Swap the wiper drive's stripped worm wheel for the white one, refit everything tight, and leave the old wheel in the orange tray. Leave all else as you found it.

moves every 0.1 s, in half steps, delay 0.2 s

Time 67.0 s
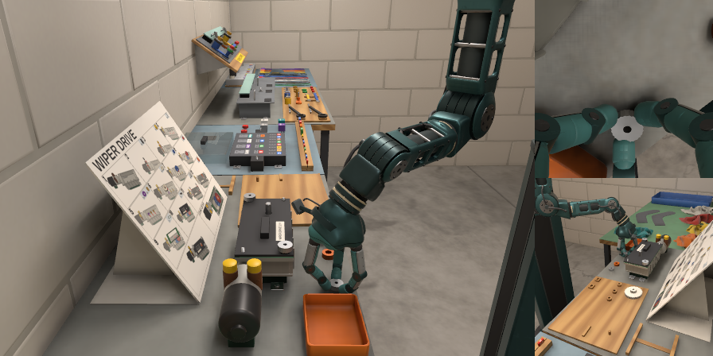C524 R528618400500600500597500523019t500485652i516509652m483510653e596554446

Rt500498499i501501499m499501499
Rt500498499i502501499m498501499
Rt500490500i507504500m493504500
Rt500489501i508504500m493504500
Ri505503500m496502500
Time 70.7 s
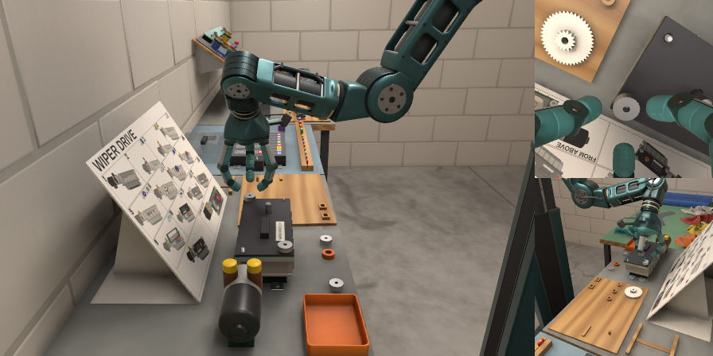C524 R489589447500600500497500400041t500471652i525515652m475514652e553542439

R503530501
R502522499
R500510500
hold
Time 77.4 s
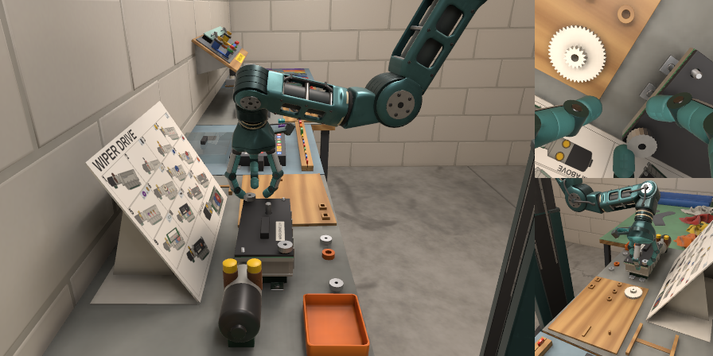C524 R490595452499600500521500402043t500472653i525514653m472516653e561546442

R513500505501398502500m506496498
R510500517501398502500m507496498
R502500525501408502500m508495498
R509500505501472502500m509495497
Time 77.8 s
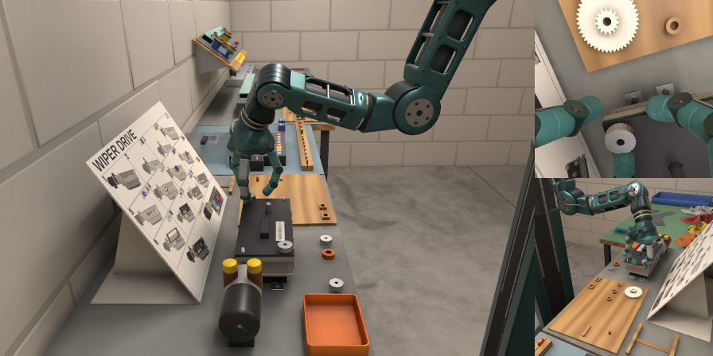C524 R491595450501600499575499434044t500472653i525514653m470517654e569550444

R518498477501548502500m507496498
R499500463500588500500m505497498
R468500466501594502500m498501501
R467498480501562502500m496502501
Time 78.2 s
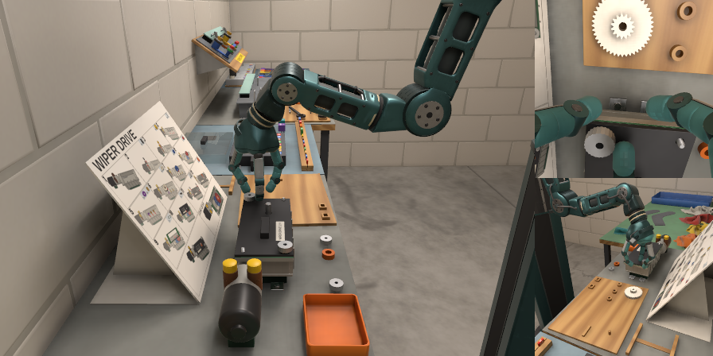C524 R494595451501600500587499451038t500472653i525514653m478513651e574551444

R484498494500524500500
Rm498501501
hold
hold
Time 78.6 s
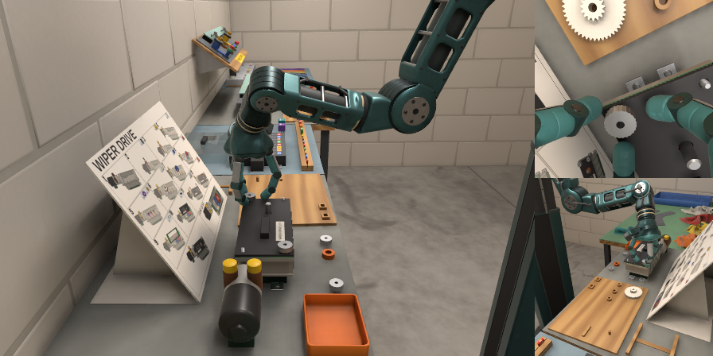C524 R489595446500600500556500417040t500472653i525514653m476514652e564548441

hold
hold
R499502498
hold
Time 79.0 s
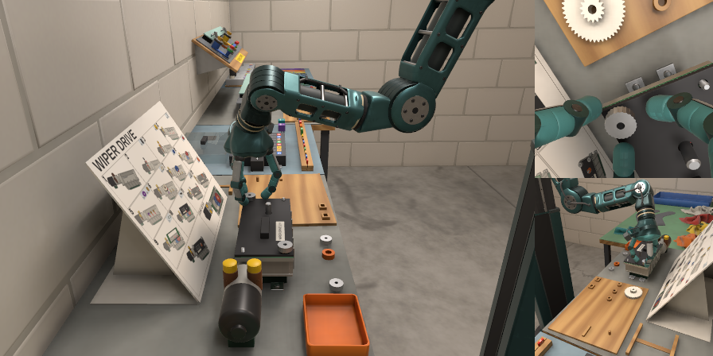C524 R489595446500600500556500417040t500472653i525514653m475514653e564548441

hold
hold
hold
R490500522500540500500
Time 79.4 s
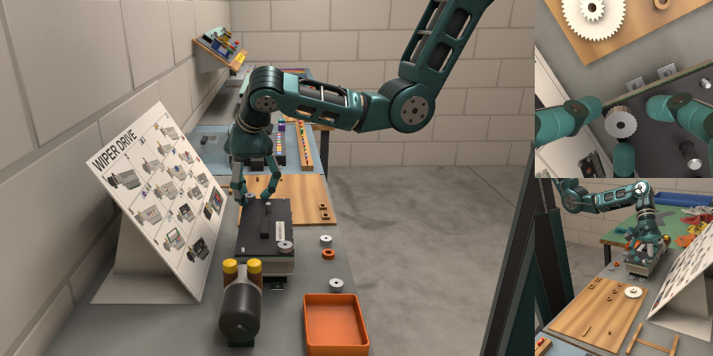C524 R489595446500600500556500417040t500472653i525514653m475514653e564548441

R487500541500582500500
R508500534500598500500
R531500515502584499500
R522498499502516499500
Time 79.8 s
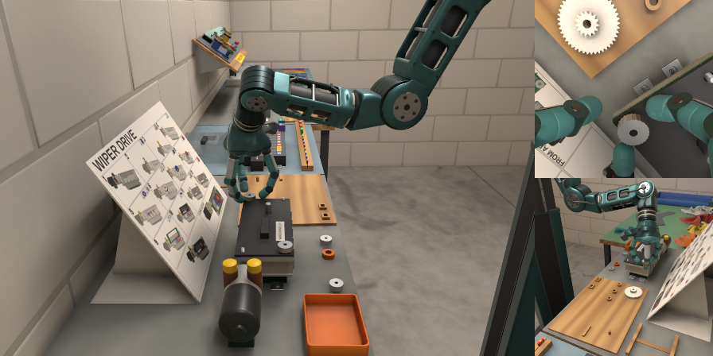C524 R488595450500600500530500405040t500472653i525514653m475514653e558545441

R500498489500444500500
R496500486499408498500
R503500488499398498500m503498499
R509502496500396500500
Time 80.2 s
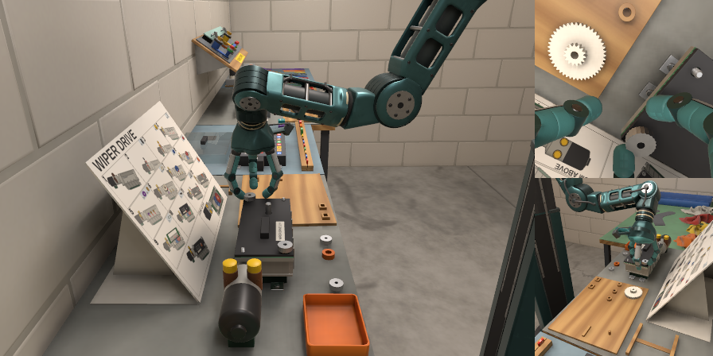C524 R491595452499600500514500401042t500472653i525514653m473516653e559545441

R511500506501398502500m506497498
R506500519501398502500m507496498
R502500523501412502500m507496497
R510498502501480502500m508496497
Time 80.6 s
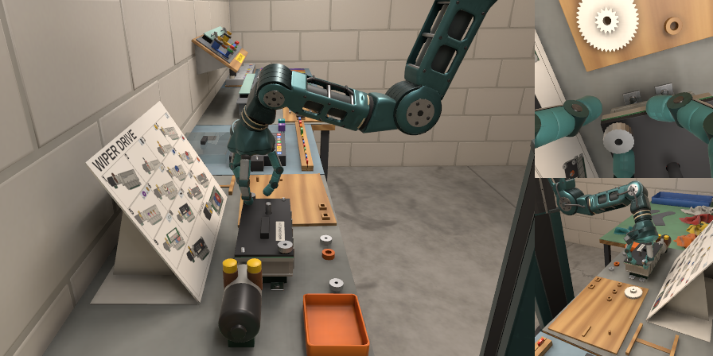C524 R491595450501600500577499436044t500472653i525514653m471517654e569550444

R518498477501552502500
R495500465500590500500m505497499
R466500471500598500500m499501501
R459498501501600502500m497502502
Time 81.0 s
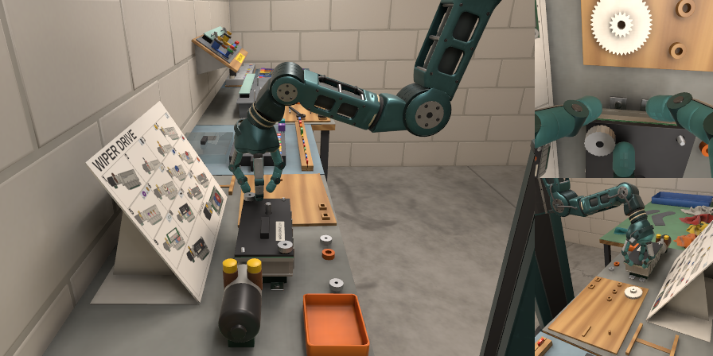C524 R494595450501600500581499442038t500472653i525514653m478513651e571550443

R474500531501600502500
R508500534500598500500m498501501
R534498518500584500500
R522498499500516500500
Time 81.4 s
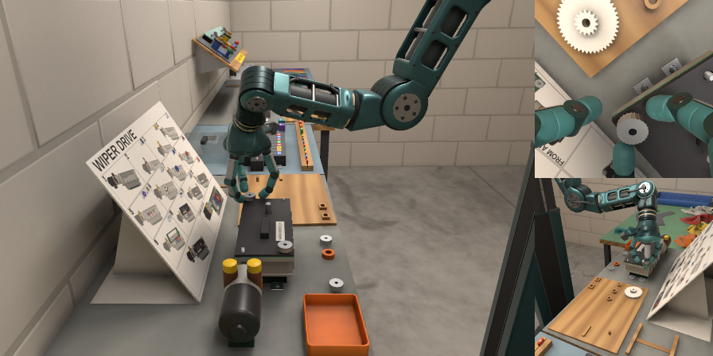C524 R488595451500600500521500402040t500472653i525514653m476514653e557545441

R500500489500444500500
R495502485499406498500m502499499
R502502486501398497500m503498498
R509500496500396500500m505497498
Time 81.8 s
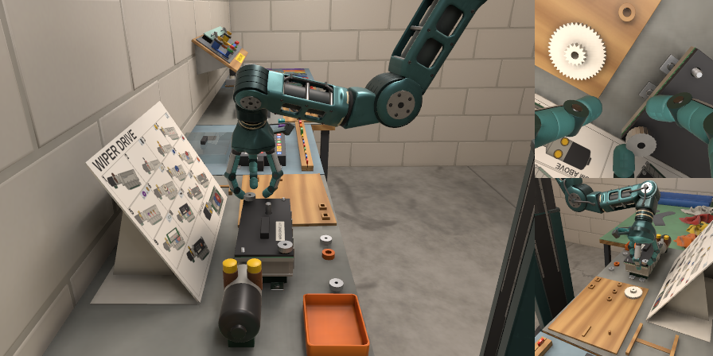C524 R490595452499600500522500402043t500472653i525514653m472516654e561547442

R512500508500398500500
R506500519501398502500m507496498
R501500522499412503500
R510498502499480503500m508495497
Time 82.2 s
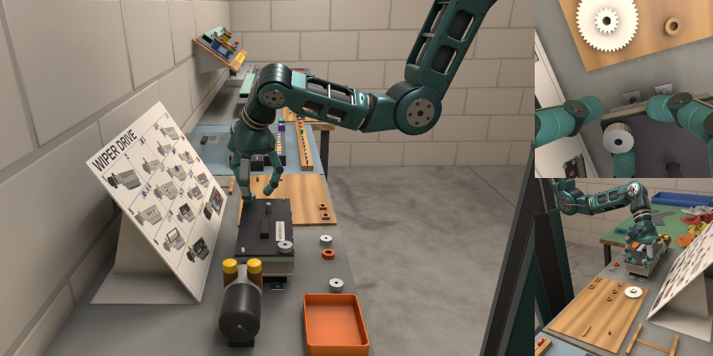C524 R492595451501600500582499443044t500472653i525514653m471517653e571550445

R518498477501552502500
R495500465503590501500
R465500470501598502500m498501501
R459498501500598500500m497502502
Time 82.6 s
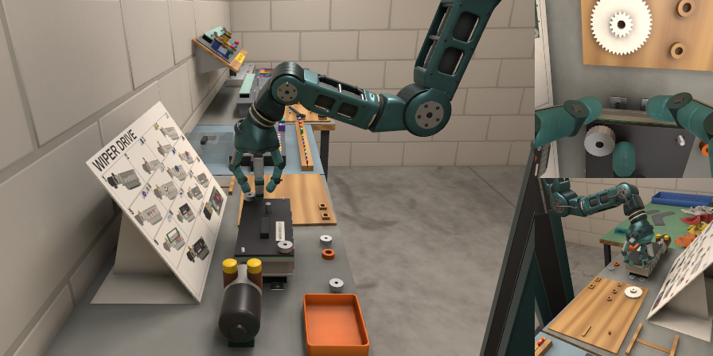C524 R494595450501600500581499442038t500472653i525514653m478512651e571550443

R475500533500598500500m497502502
R508500534500600500500
R534498518500586500500
R522498499500516500500
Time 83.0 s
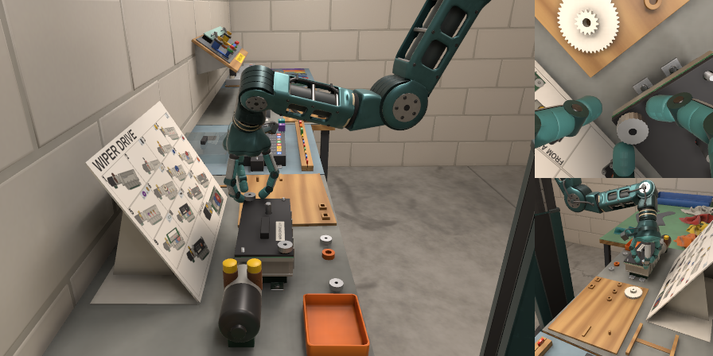C524 R488595451500600500521500402040t500472653i525514653m476514652e557545441

R500498489500444500500
R495500485499406498500m502499499
R502502486499398498500
R509502496500396500500m505497498
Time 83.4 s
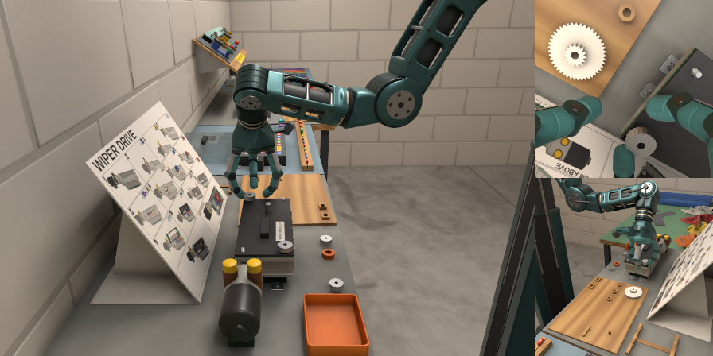C524 R491595452499600500514500401043t500472653i525514653m472516654e559546442

R512500508501398502500m506497498
R506500519501398502500m507496498
R501500522501412502500
R510498502501480502500m508495497
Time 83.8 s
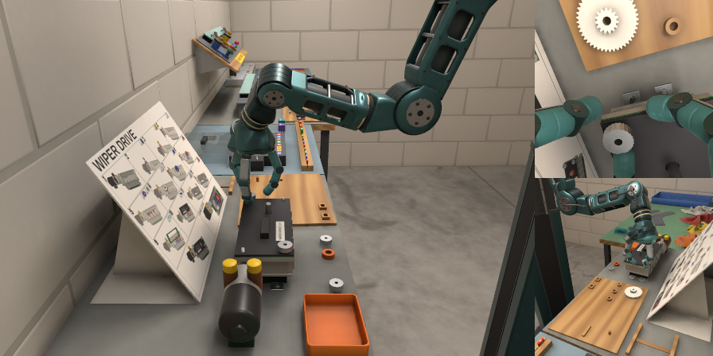C524 R491595450501600500577499436044t500472653i525514653m471517653e569550444

R517498475501554502500m507496498
R495500465500590500500m504498499
R467500469501590502500m498501501
R468498481501558502500m496502501
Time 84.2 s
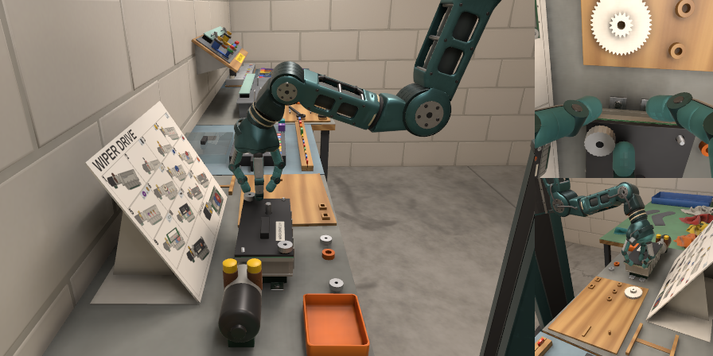C524 R494595451501600500586499449038t500472653i525514653m478513651e573551444

R486500493500522500500
R498500501m498501501
hold
hold
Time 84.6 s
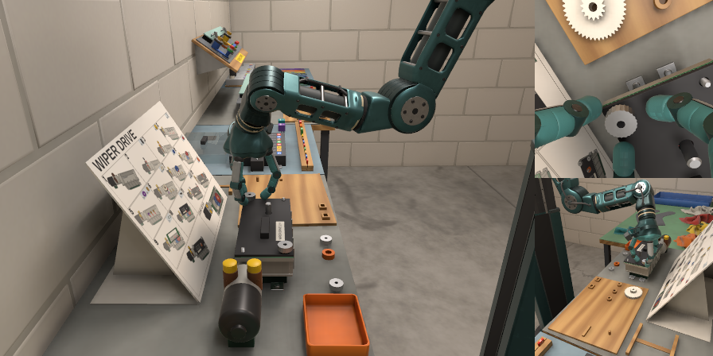C524 R489595446500600500556500417040t500472653i525514653m476514652e564548441

hold
R491500519500540500500
R487502541500582500500
R508500534500598500500
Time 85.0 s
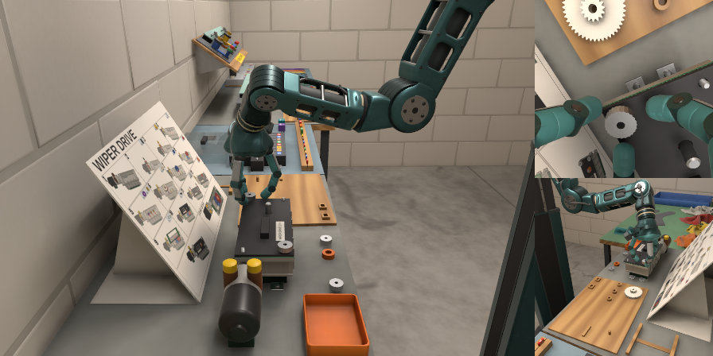C524 R489595446500600500556500417041t500472653i525514653m475514653e564548441

R533500516500584500500
R522498499502516499500
R500498489502444499500
R496500486499408498500m502499499
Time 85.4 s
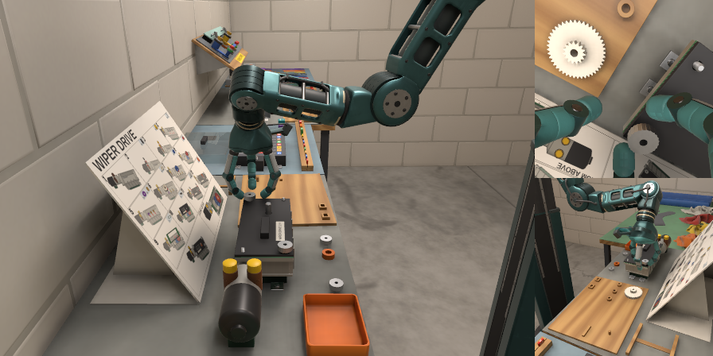C524 R491595452499600500497500400041t500472653i525514653m475515653e557544442

R503502488499398498500
R509502496500396500500m505497498
R510500507500398500500m506496498
R506498519501398502500m507496498
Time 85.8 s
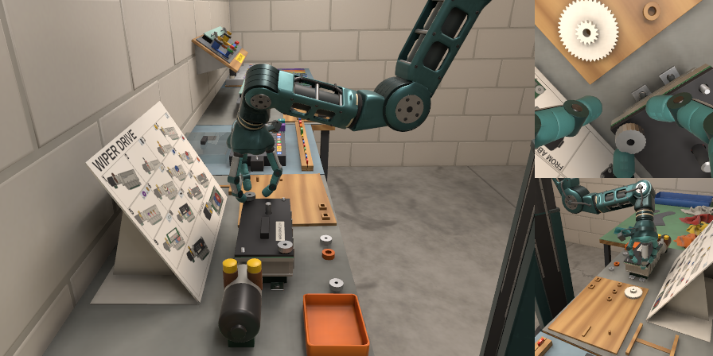C524 R490595450500600500548499412044t500472653i525514653m471517654e564548442

R502498523501412502500m508496498
R510500502501480502500m508495497
R518500477501552502500m508495497
R497500464501590502500
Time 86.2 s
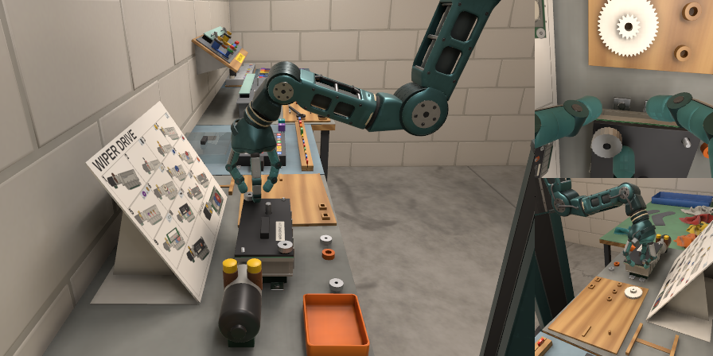C524 R492595453501600500594499466041t500472653i525514653m474515653e573551445

R466500471501598502500m498501501
R459498501500600500500m496502502
R472498532500600500500m496502502
R506500534500598500500
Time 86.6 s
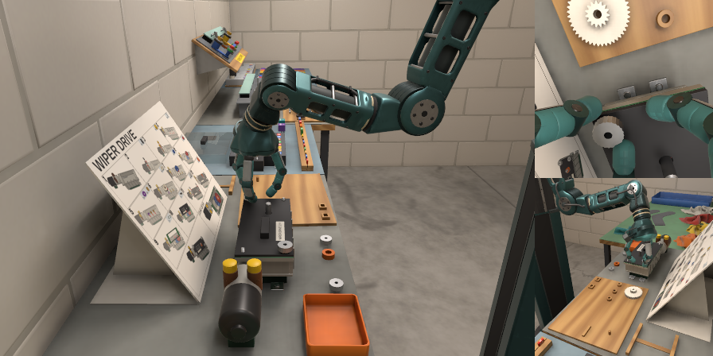C524 R490595447500600500555500417038t500472653i525514653m478513651e562547441

R534500518500584500500
R523498498500516500500
R500498489500444500500
R495500485499406498500m503498499
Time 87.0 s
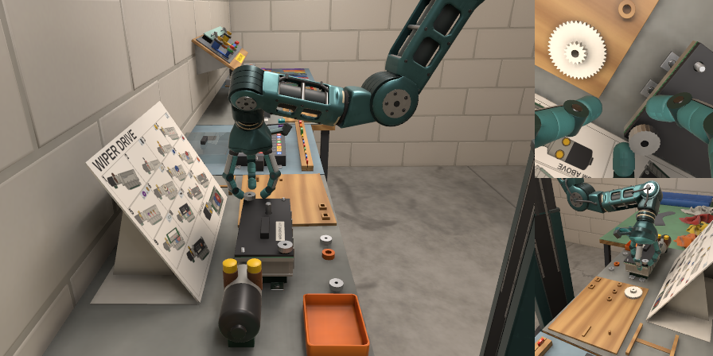C524 R491595453500600500497500400041t500472653i525514653m474515653e556544442

R501502488500398500500m504498498
R507502497500398500500m506497498
R512500508500398500500
R508500518501398502500m507496498
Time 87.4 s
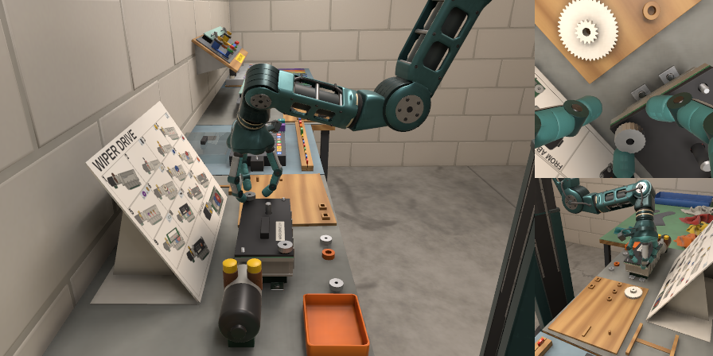C524 R490595450500600499548499412044t500472653i525514653m471517654e564548442

R502500523501412502500m508495498
R510498502501480502500m509495497
R517498475501552502500
R495500463501590502500
